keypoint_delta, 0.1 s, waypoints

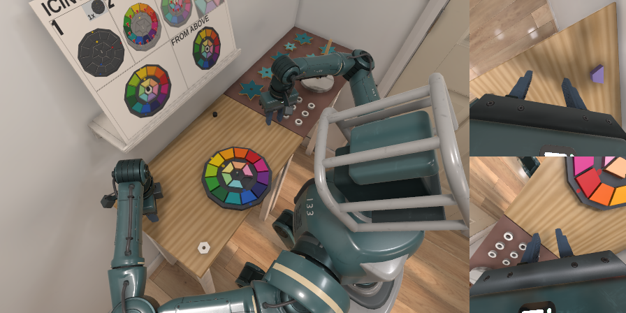R 148 720 616, -1 100 -1, -92 -1 -38, 31. L -223 769 315, 1 100 0, -25 0 97, 59. Base. Camera 819, 2 84 54, 100 -2 0

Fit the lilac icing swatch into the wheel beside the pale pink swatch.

R524500523500500501500500501 L489507532482499497511501508 B501500500
